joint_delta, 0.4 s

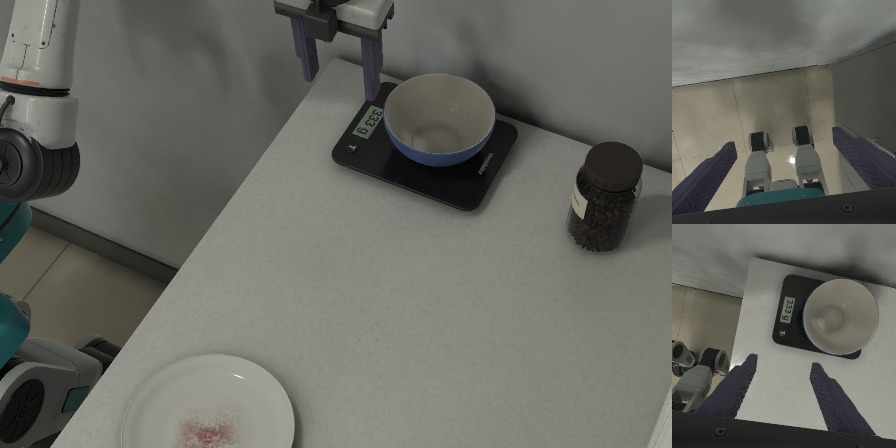R joints 139 -10 95 95 49 90 93, 335 -501 196, 13 2 -99, 6 -100 -1, 71. L joints 129 2 -91 77 128 -98 78, 369 -55 194, 0 0 -100, 0 -100 0, 128. Torso joints 291. Camera -523 -968 1177, 53 30 -79, 46 -89 -3

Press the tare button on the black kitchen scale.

R548527567624606392344429 L501500500499500499500500 T499
